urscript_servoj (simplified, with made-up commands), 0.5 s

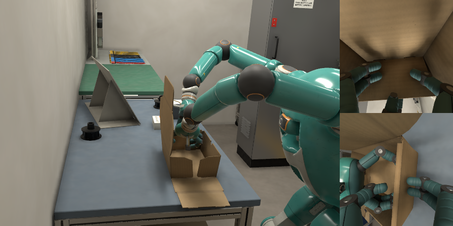R joints 125 79 -106 113 -61 32 -54, 521 -105 67, 17 60 -78, 18 -80 -58, 36, tips 0 -26 130, 12 27 130, -12 28 130. L joints 135 43 -118 95 -25 18 26, 523 -100 42, 5 -68 -73, 99 -4 10, 57, tips 0 36 136, 12 -38 138, -12 -37 137. Torso joints 371. Base. Camera 696 1137 566, -9 -95 -31, -100 8 5
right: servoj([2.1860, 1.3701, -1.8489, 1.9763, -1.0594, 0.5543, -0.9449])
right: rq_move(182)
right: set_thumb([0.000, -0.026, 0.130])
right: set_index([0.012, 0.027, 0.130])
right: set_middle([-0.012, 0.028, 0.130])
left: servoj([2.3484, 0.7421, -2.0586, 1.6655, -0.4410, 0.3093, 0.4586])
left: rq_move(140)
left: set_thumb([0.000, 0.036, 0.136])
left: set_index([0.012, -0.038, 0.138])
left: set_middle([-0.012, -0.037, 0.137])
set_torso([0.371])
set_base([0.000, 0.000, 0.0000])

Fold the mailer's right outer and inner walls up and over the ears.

right: servoj([2.1707, 1.3447, -1.8507, 1.9773, -1.0675, 0.5204, -0.9354])
right: rq_move(213)
right: set_index([0.012, 0.019, 0.131])
right: set_middle([-0.012, 0.017, 0.131])
left: servoj([2.3684, 0.7220, -2.0489, 1.6534, -0.4302, 0.3089, 0.4749])
left: rq_move(126)
left: set_thumb([0.000, 0.043, 0.139])
left: set_middle([-0.012, -0.038, 0.139])
set_base([0.000, 0.000, -0.0002])
